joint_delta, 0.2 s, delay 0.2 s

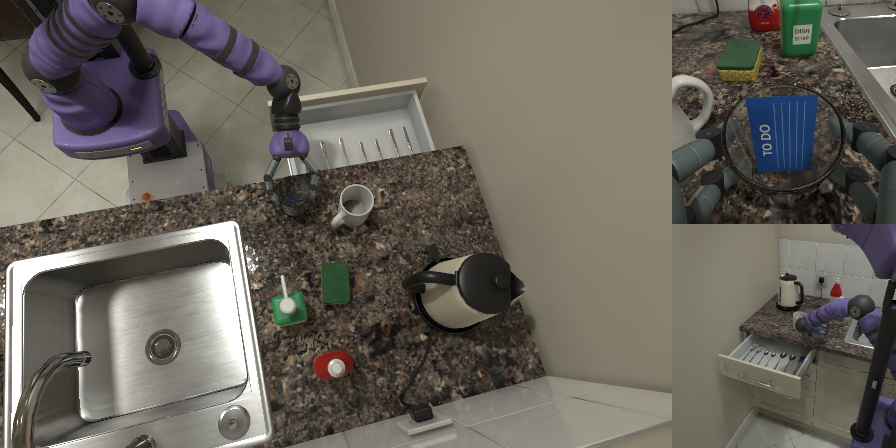R joints -69 42 1 89 108 -61 31, 457 495 208, 84 -9 -53, -10 -99 0, 68, tips 19 -42 146, 18 42 146, -18 40 146, -18 -40 146. Torso joints 492. Camera 795 459 1060, -27 13 -95, 22 97 7

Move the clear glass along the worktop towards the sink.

R499504499503496503507487t500502500i500496500m500496500r500504500
